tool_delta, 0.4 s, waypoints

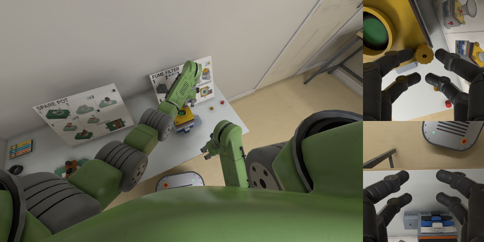R 153 677 166, 0 100 0, -91 0 -41, 36, tips 18 -27 146, 18 25 146, -18 26 146, -18 -26 146. L 45 698 475, 0 100 -1, 2 1 100, 28, tips 20 23 146, 18 -22 146, -18 -11 143, -18 10 143. Base. Camera 856, 0 89 45, 100 0 0

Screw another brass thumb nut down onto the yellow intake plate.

R495498501500500499498t500500501i500501501m500500500r500500501 L503496476500500500509t499504500i500495500m500485503r500516503 B500500500
